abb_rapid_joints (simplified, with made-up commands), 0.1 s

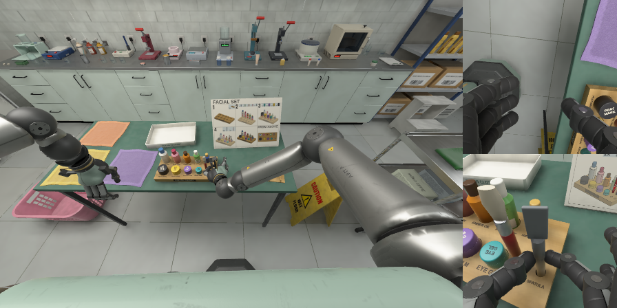R joints 78 7 -132 91 3 -59 -151, 600 89 82, 80 31 -51, 37 -93 1, 7, tips 0 -13 144, 23 77 145, 0 12 146, -23 77 145. L joints 103 78 -109 110 -83 0 -58, 427 452 203, 0 -1 -100, 100 1 0, 48, tips 0 34 145, 23 -32 146, 0 -32 147, -23 -32 147. Torso joints 843. Base. Camera 132 1 745, 64 -2 -77, -2 -100 0
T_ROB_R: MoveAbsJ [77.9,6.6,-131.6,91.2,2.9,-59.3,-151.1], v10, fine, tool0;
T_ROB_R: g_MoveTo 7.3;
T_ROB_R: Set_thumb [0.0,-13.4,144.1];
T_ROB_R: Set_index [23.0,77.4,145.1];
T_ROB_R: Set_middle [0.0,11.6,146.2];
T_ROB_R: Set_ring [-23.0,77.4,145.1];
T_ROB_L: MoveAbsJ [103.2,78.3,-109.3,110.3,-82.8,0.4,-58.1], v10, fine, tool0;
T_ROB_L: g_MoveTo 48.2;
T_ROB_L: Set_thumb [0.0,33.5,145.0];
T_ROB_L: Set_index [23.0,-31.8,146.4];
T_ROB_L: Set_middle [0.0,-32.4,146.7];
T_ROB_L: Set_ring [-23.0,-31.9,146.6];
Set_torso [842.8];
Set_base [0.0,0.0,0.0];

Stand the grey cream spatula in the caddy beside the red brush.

T_ROB_R: MoveAbsJ [77.8,6.6,-131.9,91.0,3.0,-59.2,-151.1], v20, fine, tool0;
T_ROB_R: g_MoveTo 6.3;
T_ROB_R: Set_thumb [0.0,-14.4,144.1];
T_ROB_R: Set_index [23.0,78.1,145.2];
T_ROB_R: Set_middle [0.0,12.6,146.2];
T_ROB_R: Set_ring [-23.0,78.1,145.2];
T_ROB_L: MoveAbsJ [103.2,78.3,-109.3,110.2,-82.8,0.4,-58.1], v10, fine, tool0;
T_ROB_L: g_MoveTo 48.1;
T_ROB_L: Set_thumb [0.0,33.8,145.0];
T_ROB_L: Set_index [23.0,-31.9,146.4];
T_ROB_L: Set_middle [0.0,-32.5,146.8];
T_ROB_L: Set_ring [-23.0,-32.0,146.5];
Set_base [-0.1,0.0,0.0];
